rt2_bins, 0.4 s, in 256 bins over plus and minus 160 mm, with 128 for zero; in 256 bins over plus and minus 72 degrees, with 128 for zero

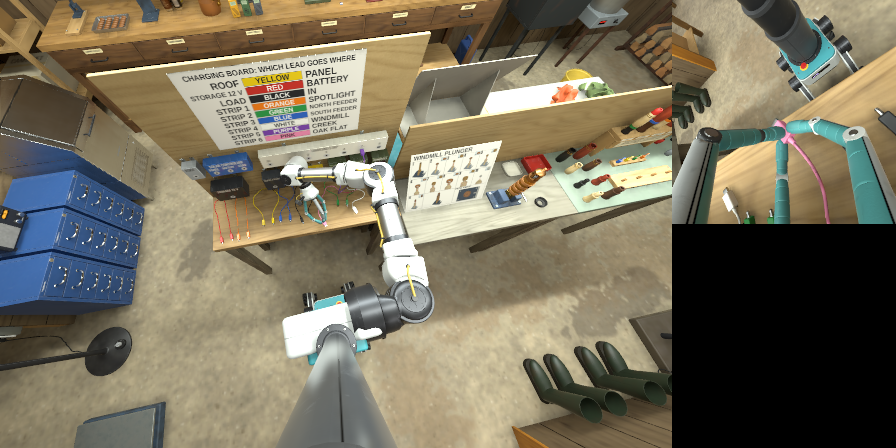R 467 -55 42, -56 -22 -80, 73 33 -60, 7, tips 0 -5 195, 11 3 198, -13 4 198. Base. Camera 41 -17 1048, 36 -9 -93, -24 -97 0

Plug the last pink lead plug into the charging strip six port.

0 118 80 181 144 118 169 247 128 127 128 128 129 127 129 128 128 128 128 128
